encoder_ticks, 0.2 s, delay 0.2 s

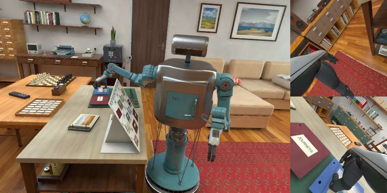R joints -47 19 106 86 75 -78 -26, -77 -709 854, 2 1 -100, 52 -85 0, 24, tips 16 20 106, 16 74 108, 6 44 74. L joints 6 11 -13 144 1 -108 17, 368 195 760, -17 0 -99, -99 0 17, 96, tips 15 12 123, 21 -106 124, 4 -106 125. Torso joints 200. Base. Camera 1286 27 1388, -91 -22 -36, -26 96 6
1517,2259,3253,3022,2899,1163,1755,24,16,20,106,16,74,108,6,44,74,2114,2169,1901,3683,2064,825,2242,96,15,12,123,21,-106,124,4,-106,125,200,0,0,2048

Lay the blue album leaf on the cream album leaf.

1484,2276,3291,2886,2892,1200,1710,24,16,20,107,16,74,108,6,44,75,2114,2169,1900,3682,2063,824,2242,96,15,12,123,21,-106,124,4,-106,125,200,0,0,2048
